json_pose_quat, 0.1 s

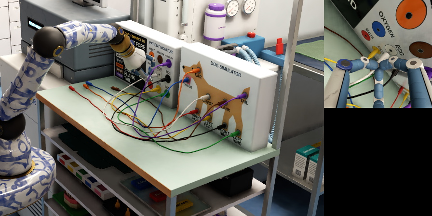R 625 -19 117, 65 -3 -76, 34 -88 33, 4, tips 0 -9 134, 10 6 131, -8 7 134. Base. Camera -543 -1580 842, 57 72 -40, 80 -60 5
{"arm": {"position": [0.625, -0.019, 0.117], "rotation": [0.097, 0.911, 0.221, 0.335], "gripper": 0.004, "thumb": [0.000, -0.009, 0.134], "index": [0.010, 0.006, 0.131], "middle": [-0.008, 0.007, 0.134]}, "base": [0.000, 0.000, 0.000]}

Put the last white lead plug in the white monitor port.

{"arm": {"position": [0.629, -0.019, 0.118], "rotation": [0.097, 0.910, 0.224, 0.335], "gripper": 0.001, "thumb": [0.000, -0.007, 0.132], "index": [0.011, 0.006, 0.132], "middle": [-0.006, 0.003, 0.131]}}
